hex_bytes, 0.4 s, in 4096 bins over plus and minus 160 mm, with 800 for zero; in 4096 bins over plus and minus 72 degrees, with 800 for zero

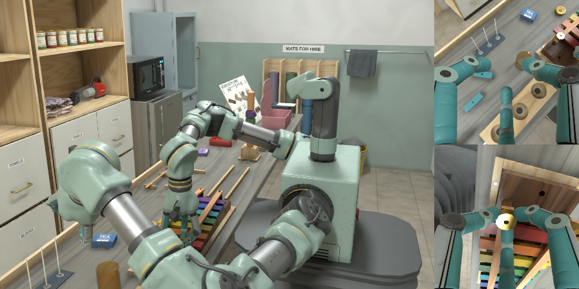R -94 573 979, 0 100 0, -81 0 58, 19, tips 0 -18 146, 15 10 145, -14 9 145. L -277 394 769, -33 67 66, 62 -37 69, 46, tips 0 31 146, 27 -16 146, -26 -15 147. Base. Camera 665, 0 30 95, 100 1 0

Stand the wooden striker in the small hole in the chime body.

7FC7F77FE804802CAFF7A8007EF81082680D81A7E080181C800800800800800800AE0800800800800800800800800800800800800
